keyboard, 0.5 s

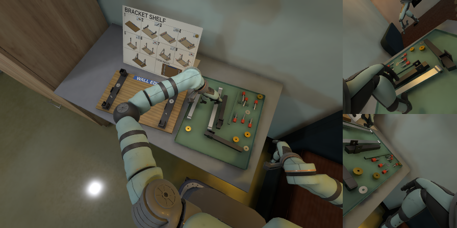R 381 741 123, 0 100 0, 35 0 94, 60, tips 13 -11 103, 13 87 104, 5 37 62. L 145 749 355, 0 100 -6, -100 1 9, 21, tips 14 -16 90, 14 -63 91, 5 -37 62. Base. Camera 833, -5 92 38, 100 5 0

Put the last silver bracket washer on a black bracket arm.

R> a16 f10 w7 e4 x13 thumb 0 10 -1 index 0 -13 -5 L> d38 f7 s4 i1
